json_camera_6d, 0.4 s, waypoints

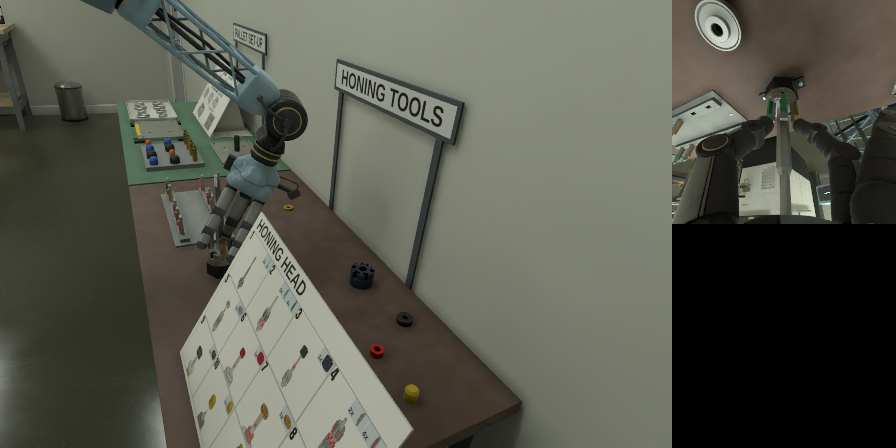R -233 6 904, -48 79 38, -1 43 -90, 25, tips 0 -26 176, 30 122 159, 0 22 178, -30 123 158. Camera 580, 9 -87 -48
{"arm": {"position": [-0.233, 0.006, 0.904], "rotation": [0.878, 0.435, 0.201, -0.008, 0.432, -0.902], "gripper": 0.025, "thumb": [0.000, -0.026, 0.176], "index": [0.030, 0.122, 0.159], "middle": [0.000, 0.022, 0.178], "ring": [-0.030, 0.123, 0.158]}}

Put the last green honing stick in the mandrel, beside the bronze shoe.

{"arm": {"position": [-0.224, -0.024, 0.908], "rotation": [0.887, 0.312, 0.341, 0.185, 0.437, -0.880], "gripper": 0.023, "thumb": [0.000, -0.024, 0.176], "index": [0.030, 0.125, 0.156], "middle": [0.000, 0.023, 0.178], "ring": [-0.030, 0.124, 0.157]}}
